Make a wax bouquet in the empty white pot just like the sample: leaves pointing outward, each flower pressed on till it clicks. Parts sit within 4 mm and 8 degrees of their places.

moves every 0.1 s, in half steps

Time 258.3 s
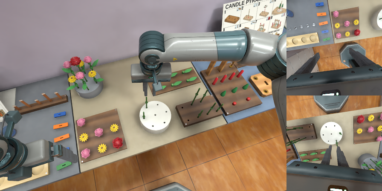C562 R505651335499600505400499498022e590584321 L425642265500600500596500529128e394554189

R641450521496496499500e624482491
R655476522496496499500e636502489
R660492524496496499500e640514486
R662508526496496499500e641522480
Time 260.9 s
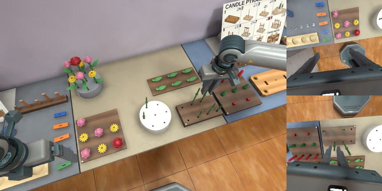C562 R568672345501600499400501492022e645601312 L426642265500600500596500529128e394553189

R502516498
hold
R500504498502500500478
hold
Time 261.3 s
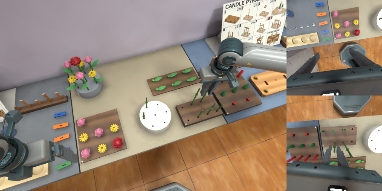C562 R568674345501600500400501492020e646602312 L426642265500600500596500529128e394553189

hold
R502498500500500500500
R504496499
R504480499
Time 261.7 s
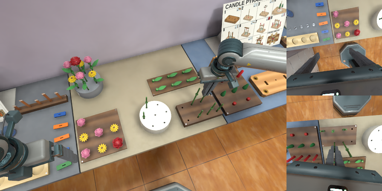C562 R568674345500600500400500491005e646602312 L426642265500600500596500529128e394553189

R502456498
R499422492e490460498
R491398483e485446496
R471392458500502498500e477438497
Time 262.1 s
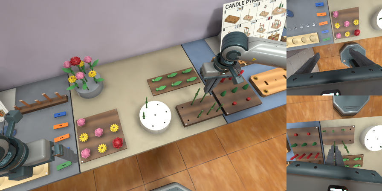C562 R567665345500600500400500492005e646597311 L426642265500600500596500529128e394553189

R449402433
R425424408498504500500
R409446395
R392468391498504500500e417460525
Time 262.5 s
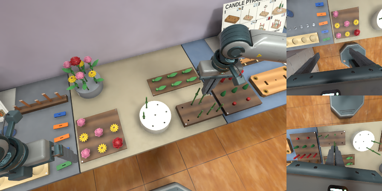C562 R557652333500600500400500493005e639589312 L426642265500600500596500529128e394554189

R381484397498504500500e399460528
R369496413e379466531
R359504429496504503500e365476531
R352508448496504503500
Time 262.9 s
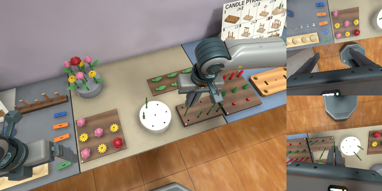C562 R538650319501600500400501495005e622582317 L426642265500600500596500529128e394554189

R349512463
R357514478498504502500
R371516488
R402518493e402508505
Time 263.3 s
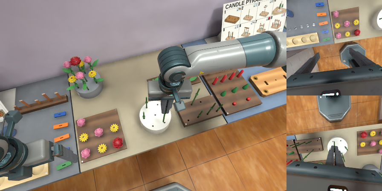C562 R514652315501600498400501497005e599582320 L426642265500600500596500529128e394554189

R435520496
R467520497
R488516500
hold
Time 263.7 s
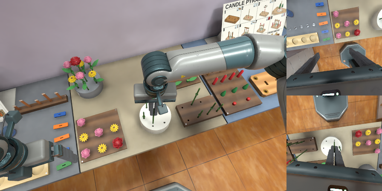C562 R506655314500600498400500498005e591583320 L426642265500600500596500529128e394554189

hold
hold
hold
R502500498
R503502493502500500500
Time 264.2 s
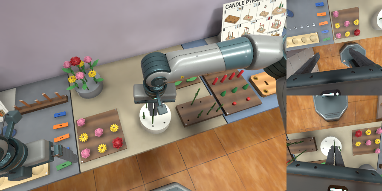C562 R506656314500600498400500498005e591584321 L426642265500600500596500529128e394554189

R503504491
R502506488504500499500
R502506488504500501500
R504508487506500501500
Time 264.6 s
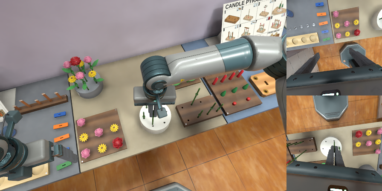C562 R506657313500600500400500498005e590583320 L426642265500600500596500529128e394554189

R505510491
R505512493
R503514495
R501514496
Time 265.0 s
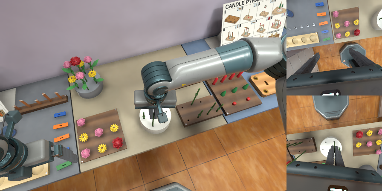C562 R506659312500600502400500498005e590584321 L426642265500600500596500529128e394554189

R502514498
R502512498
R502512498
R502516498
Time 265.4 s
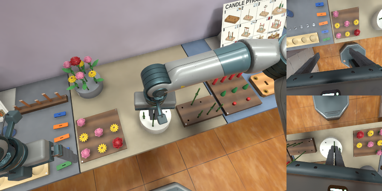C562 R506661312500600502400500498005e590585321 L426642265500600500596500529128e394554189

R502516498
R502514498
R502514498
R502514498
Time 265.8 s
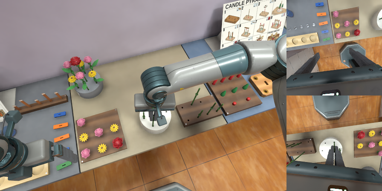C562 R506664312500600502400500498005e590586321 L426642265500600500596500529128e394554189

R502514500
R502514500
R502512500
R502514498
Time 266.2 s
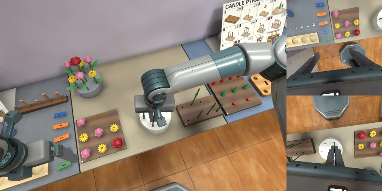C562 R506666312500600502400500498005e589588322 L426642265500600500596500529128e394554189

R502514498
R502514498500500500517
hold
hold
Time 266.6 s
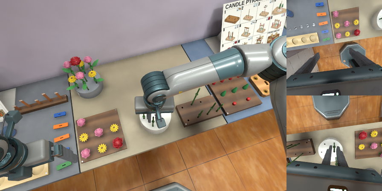C562 R506669312501600502400501498022e589589322 L426642265500600500596500529128e394554189

hold
hold
hold
hold
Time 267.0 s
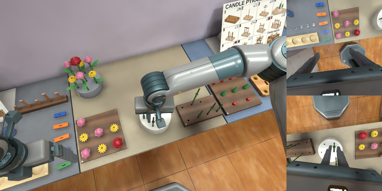C562 R506669312501600502400501498022e589589322 L426642265500600500596500529128e394554189

R502480500
R502460500e503476493
R506432501e508460489
R515418504
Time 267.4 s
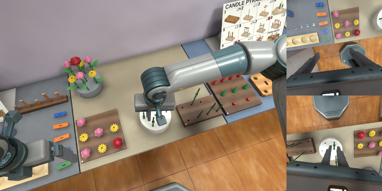C562 R506663312500600502400500498022e590586321 L426642265500600500596500529128e394554189

R540420520
R567434538500498500500
R598454558498496500500
R620470570e618506494
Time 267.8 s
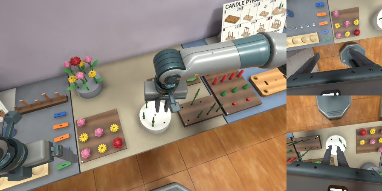C562 R516653318500600501400500497022e599582320 L426642265500600500596500529128e394554189

R633480576498494500500e628512490
R636484578e627516484
R638486578498494500500e621522481
R636488578e614522476
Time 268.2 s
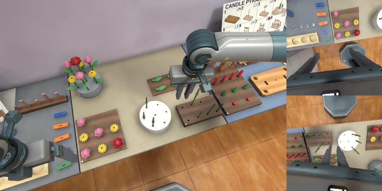C562 R537650331499600500400499494022e619584318 L426642265500600500596500529128e394554189

R627492573500496500500
R613498565
R584510546500498498500
R553520528
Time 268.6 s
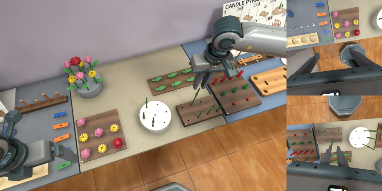C562 R554650340499600500400499492022e634588314 L426642265500600500596500529128e394554189

R526522514
R511518506
hold
hold
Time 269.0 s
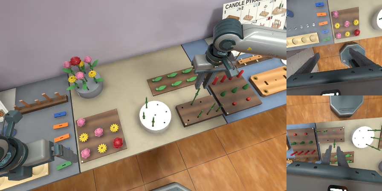C562 R556653342500600499400500492022e636590314 L426642265500600500596500529128e394554189

R502500498
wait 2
R500512498
R500528498
R500546498
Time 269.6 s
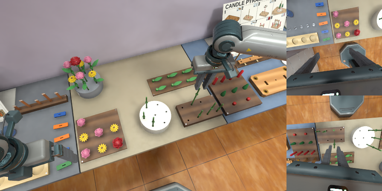C562 R556655342500600500400500492022e636591314 L426642265500600500596500529128e394554189

R502554498502500500500
R502548498e499522506
R502538498e499514504
R502524498
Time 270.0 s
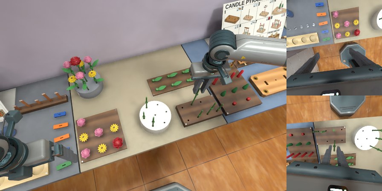C562 R556663342500600500400500492022e637594315 L426642265500600500596500529128e394554189

R502516498
hold
R502504500500500500478
hold
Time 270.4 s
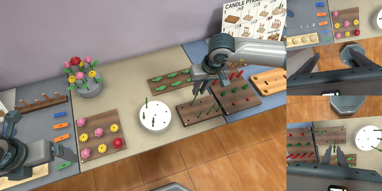C562 R556665342500600500400500492013e637595315 L426642265500600500596500529128e394554189

hold
hold
R502496498
R502480498
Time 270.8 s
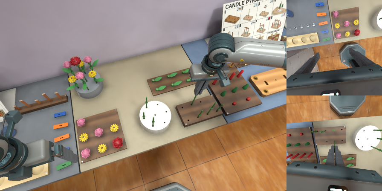C562 R556665342500600500400500492005e637595315 L426642265500600500596500529128e394554189

R502458498
R495434497
R485420492
R453420483
